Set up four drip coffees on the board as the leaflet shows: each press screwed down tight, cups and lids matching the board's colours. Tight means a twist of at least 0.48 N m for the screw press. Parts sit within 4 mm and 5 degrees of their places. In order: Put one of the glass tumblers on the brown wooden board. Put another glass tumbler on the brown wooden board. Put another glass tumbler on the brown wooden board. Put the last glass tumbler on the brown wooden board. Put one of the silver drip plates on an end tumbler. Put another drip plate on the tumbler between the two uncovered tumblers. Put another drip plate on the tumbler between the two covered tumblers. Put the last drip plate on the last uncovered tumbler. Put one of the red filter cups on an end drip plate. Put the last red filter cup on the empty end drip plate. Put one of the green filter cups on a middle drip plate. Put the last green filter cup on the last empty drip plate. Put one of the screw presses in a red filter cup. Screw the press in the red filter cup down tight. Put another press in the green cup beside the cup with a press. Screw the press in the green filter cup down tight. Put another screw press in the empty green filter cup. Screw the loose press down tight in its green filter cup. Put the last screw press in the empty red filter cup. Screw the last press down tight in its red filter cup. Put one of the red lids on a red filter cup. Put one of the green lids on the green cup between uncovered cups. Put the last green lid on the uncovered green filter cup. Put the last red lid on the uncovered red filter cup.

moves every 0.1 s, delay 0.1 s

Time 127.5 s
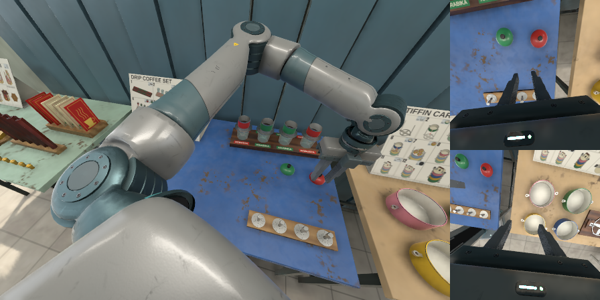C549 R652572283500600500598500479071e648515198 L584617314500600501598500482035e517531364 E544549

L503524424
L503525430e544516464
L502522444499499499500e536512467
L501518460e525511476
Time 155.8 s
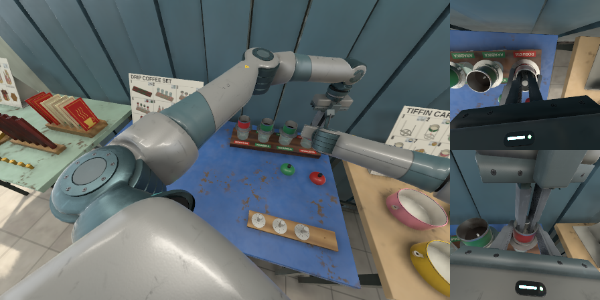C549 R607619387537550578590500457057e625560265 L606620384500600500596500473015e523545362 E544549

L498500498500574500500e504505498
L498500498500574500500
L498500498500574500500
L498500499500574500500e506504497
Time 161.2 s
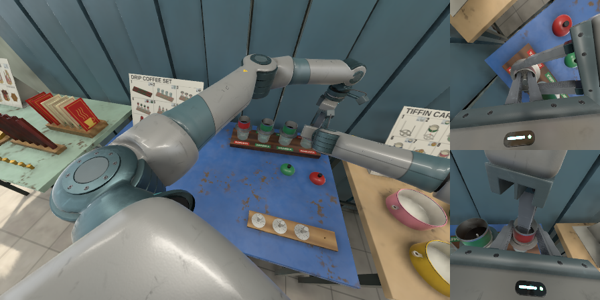C549 R608620387538550578590500457057e625560266 L606621384500600500427500431015e523547362 E544549

L497528497500568500500e504518499
L497530497500569501500e504517498
L497531498500565501500
L497531498500560501500
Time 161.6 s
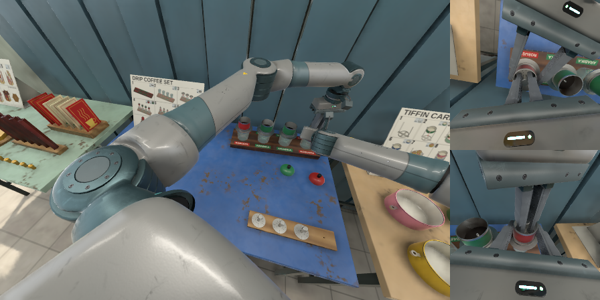C549 R608621388538549579590500457057e626562267 L607622385501600501401501510015e524550363 E544549

L497531498499552501500
L497531498499546501500
L497531498500540501500
L497531498500534501500
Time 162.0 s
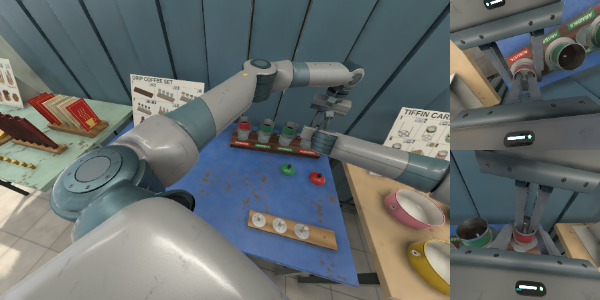C549 R608620388538549578590500456058e625561267 L607622385501600500420500560015e525551363 E544549

L497531498500525501500
Le499514500
hold
hold
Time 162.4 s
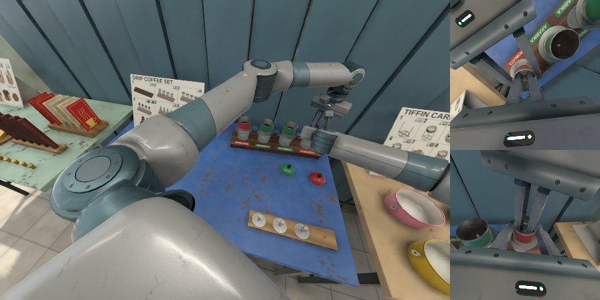C549 R609620388539550577589500455057e625561268 L607621385500600501433500574015e525551363 E544549

hold
hold
L497531499499507501500
L497531499499511501500
L497531499499516501500
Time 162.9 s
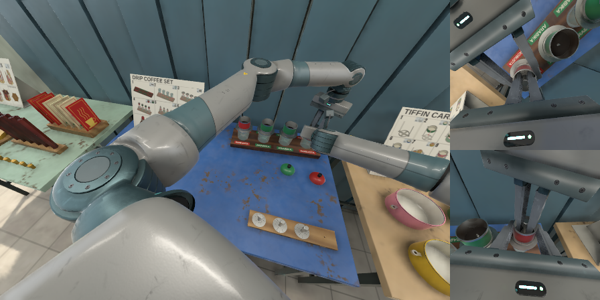C549 R609620388539550577589500455057e625561268 L607621385501600500434500575015e525550363 E544549

L497531499500517501500
L497531499500514501500
hold
hold
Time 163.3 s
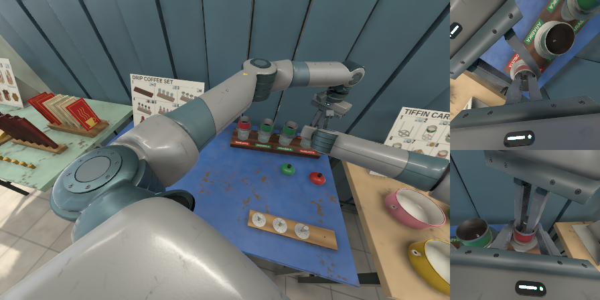C549 R609620388539550577589500455057e625561268 L607621385501600500444500583015e525550363 E544549

hold
L499522500
L499514500
L500507500
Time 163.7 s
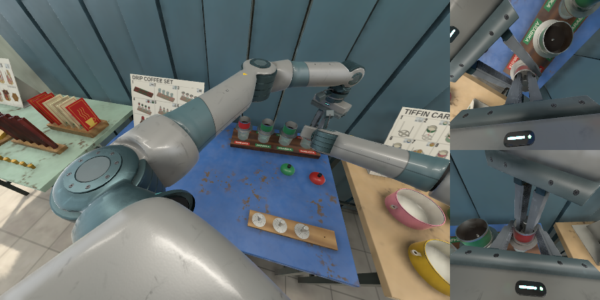C549 R609620388539550577589500455057e625561268 L607621385501600500447500585015e525550363 E544549

L500502500
L500501500
R498499499500498499522 L499500499500502500510
L499501499500502500505
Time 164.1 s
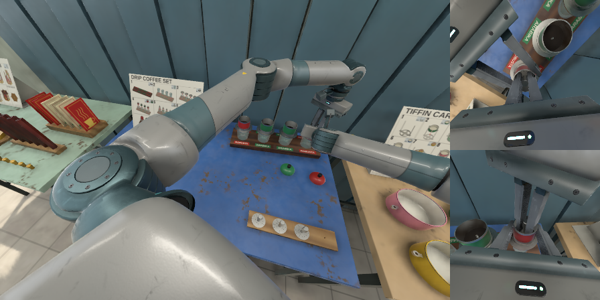C549 R608620387538550577590500456057e625560266 L606621384500600500447500585014e523549362 E544549

hold
R501500498 L499501498
hold
hold
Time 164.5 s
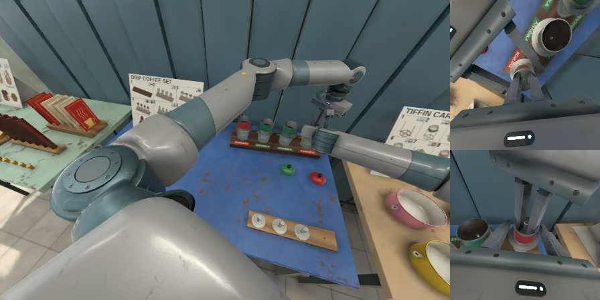C549 R607619387538550578590500457079e625560265 L606621384500600500448500585020e523550362 E544549

R499500498
R497497493
R495492487
R490485476
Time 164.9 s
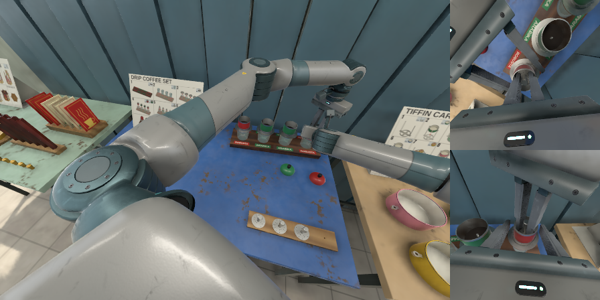C549 R607619387537550578590499457079e625560265 L606621384500600500448500586020e523549362 E544549

R486480469e511487489
R485480469 Le503501497
R489483475 L499499498
R496487481500501500500 L499491499
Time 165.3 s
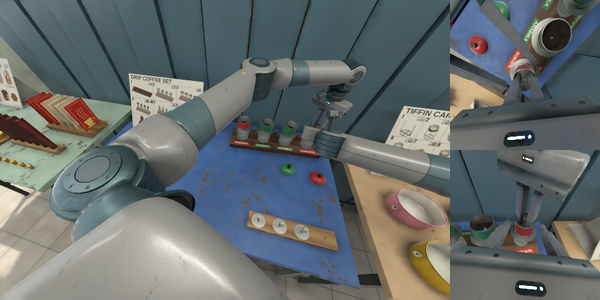C549 R603614377537550578590500457079e629555261 L606621384500600500448500586020e523549362 E544549

R504488482500502500500 L499478499
R514482473500503500500 L499453499
R522475461500505500500 L499431497e504465493
R531469447500507500500e528480460 L496418492500497500500e503456492
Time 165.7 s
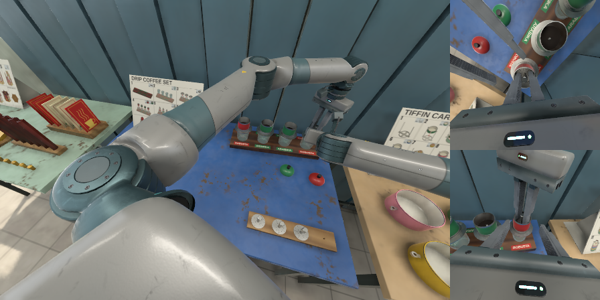C549 R604611371539550578590500456079e632554258 L606617384500600500448500586019e523547362 E544549

R536467439500508500500e529477453 L494414484500494500500e502453491
R539466434500508500500e529476447 L489418472500489500500
R540467433500509500500e527477444 L485425460500484500515
R541469432500509500500e525478440 L480433449500479500500
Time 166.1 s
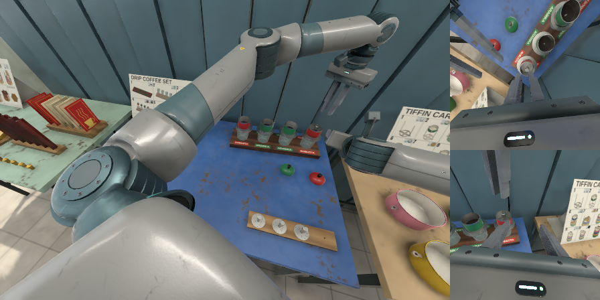C549 R615599353545550575586500449079e641546243 L604588380501600500443500582019e521531361 E544549

R541469432500509500500e522479437 L476440441500475501500
R541470431499509500500e520481433 L473448434499473501500
R541471430499509500500e516484431 L472455429499471501500
R541473430499510500500e513485429 L471461425499469501500
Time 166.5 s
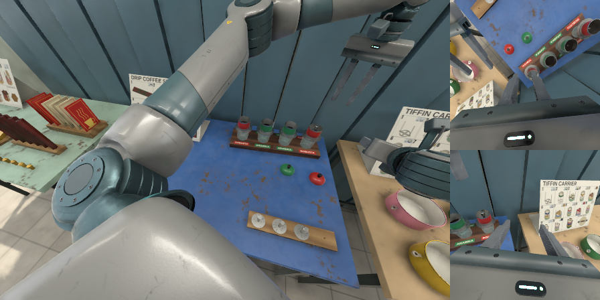C549 R629589331551549570581500441079e650538222 L598567362501600501424500565034e514517362 E544549

R541474430500510500500e509488427 L470467423499468501500
R542477429500510500500e505492424 L469473421499467500500
R541481429500510500500e501498424 L468478420499466500500
R538489435500509500500e498504429 L468484418498465500500
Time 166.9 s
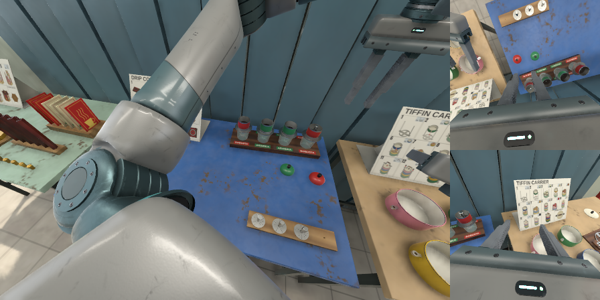C549 R643581308558550564574500433079e653534198 L589555338501600501406500534034e508506360 E544549

R532497443500508500500e496508439 L467490417498465501500
R523506460 L468498417498465501500
R514511476499504500500 L468507419498466501500e504471476
R505510490499502500500 L470520424498468500500e508476476
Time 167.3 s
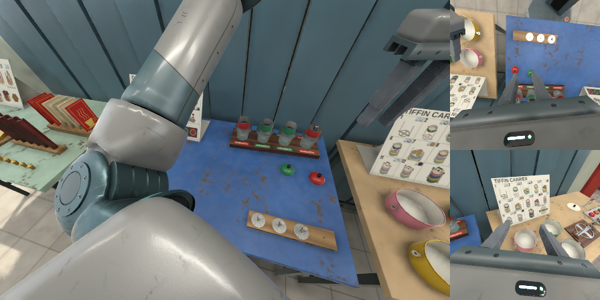C549 R655579289564550559568501426079e653536176 L579551311501600501400501495034e507495355 E544549

L472532432498471500500e511482477
L478547448499478500500e517495485
L485559465499485501500e521509493
R499499500 L492571482e525523502
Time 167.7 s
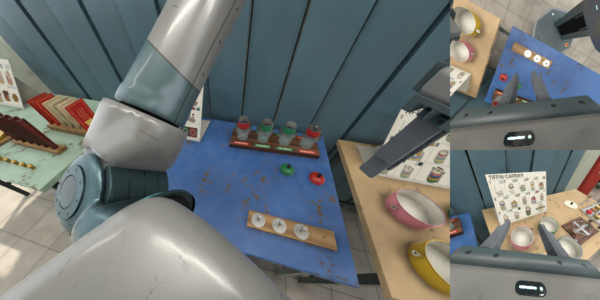C549 R657581287565550557566500425079e652537174 L570560288501600501408501462034e509487347 E544549

L496580492e527534508
L498585498e529540510
L498587499e530544509
L498587499499500499500e530546507
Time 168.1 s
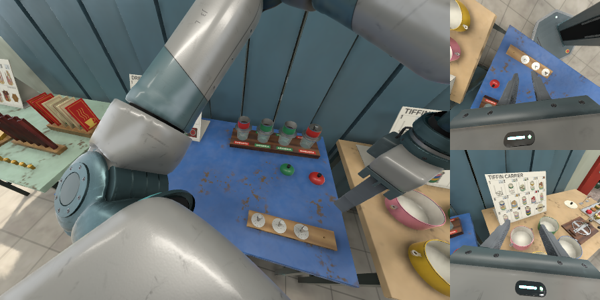C549 R657582287565550557566500425079e652537174 L568585283499600501410500456034e518496347 E544549

L498586499e530549505
L498581499e528549503
L498574499e525548502
L498557500e519539500
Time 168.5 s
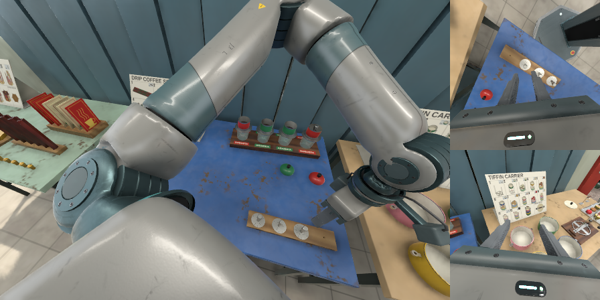C549 R657582286565550557566500425079e652537174 L568614283499600500410500456034e528512349 E544549

L498540500
L499520500
hold
L499501500
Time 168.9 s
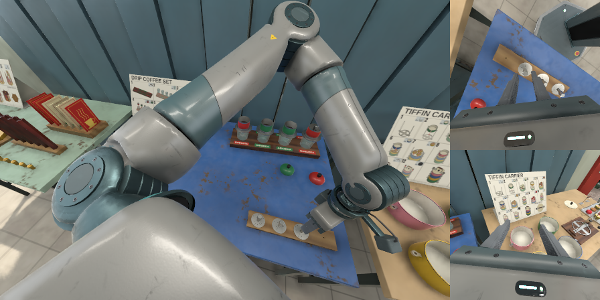C549 R656581286565550557566500425079e652537174 L568631283500600500410500456034e533522349 E544549

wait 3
R498499500
R497499501
R496499501 L498499501
hold
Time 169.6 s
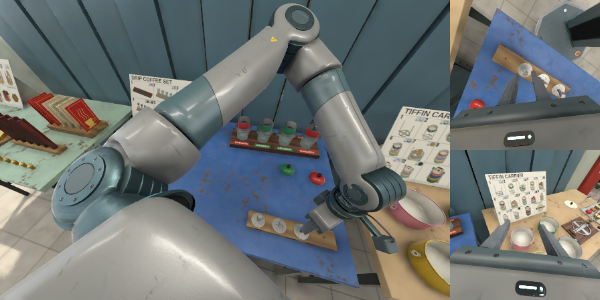C549 R656582287565550557566500425079e652537174 L568631283500600500410500456034e534522349 E544549

hold
hold
L499500500
L499505500
L499511500
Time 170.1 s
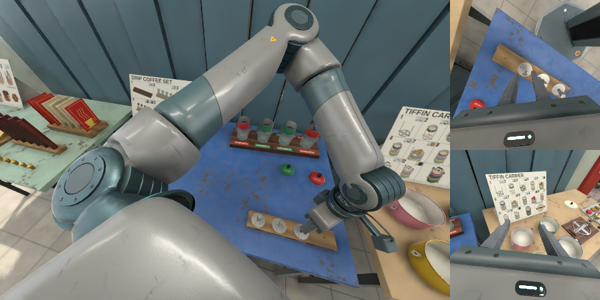C549 R656582287565550557566500425079e652537174 L568631283500600500410500456034e533522349 E544549

L498521500
L498528500
L498530500
L499527500
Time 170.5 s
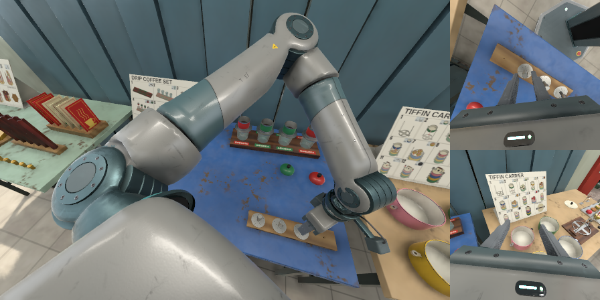C549 R656582287565550557566500425079e652537174 L568637283500600500410500456034e535527349 E544549

L499521500
L499515500
L499509500
L499504500500500500466
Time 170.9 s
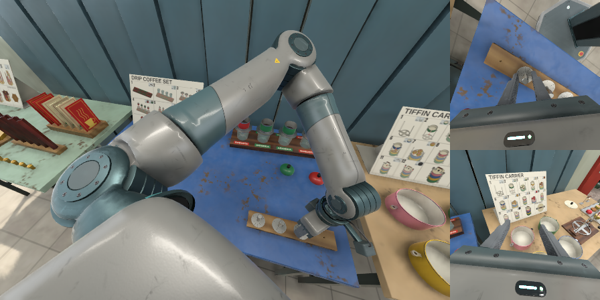C549 R656582287565550557566500425079e652537174 L568645284500600500410500456034e537534349 E544549

hold
hold
hold
L498498499
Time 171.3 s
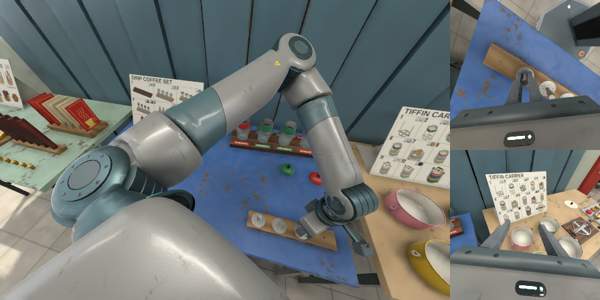C549 R656582287565550557566500425079e652537174 L568646284500600500410500456014e537534349 E544549

L498489499e498490500
L498479500500499500500e495482501
L500469506500493500500
L500466514500485500500
L501466526500472500500
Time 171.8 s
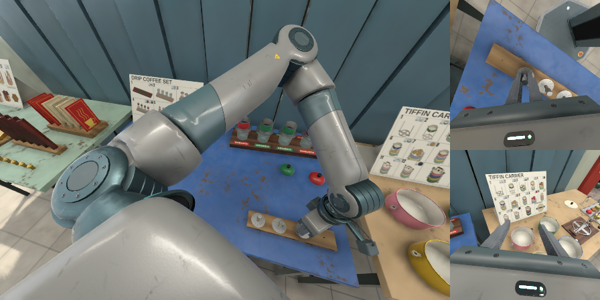C549 R656582287565550557566500425079e652537174 L568641284500600500411500454014e536530349 E544549

L502467536500461500500
L503470544500453500500e465478522
L504473547500449500500e465479520
L504475548500447500500e466481518
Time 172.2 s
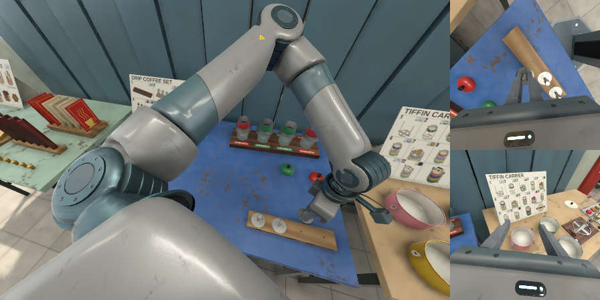C549 R656582287565550557566500425079e652537174 L569630294500600500435500424014e526522355 E544549

L504478548500446500500e468485516
L504479549500446500500e469487515
L504481549501447500500e472488512
L504482549501447500500e474489510
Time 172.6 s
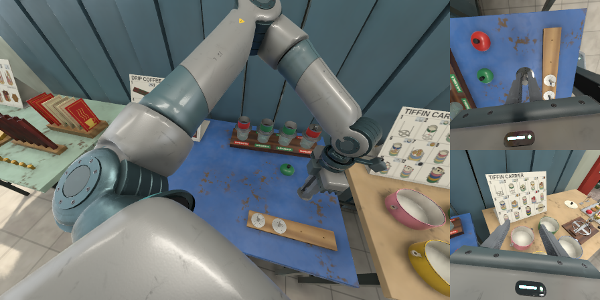C549 R656582287565550557566500425079e652537174 L571623310500600499492499400014e515516361 E544549

L503483548500447500500e476489508
L503483549500446500500
L504484549500446500500
L504485549501446500500
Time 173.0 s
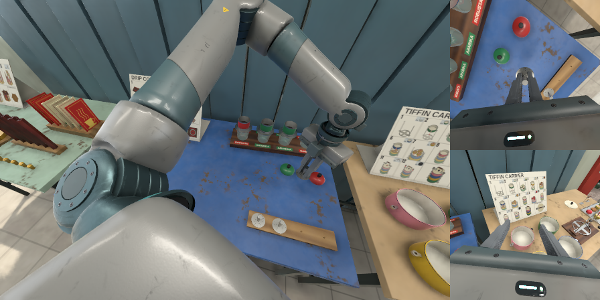C549 R656581287565550557566500425079e652537174 L572617326500600499551499414014e506511364 E544549

L504486549501447500500e487492502
L504486548501447500500e489491501
L504486548500447500500e489499504
L504487548500446500500e489507508
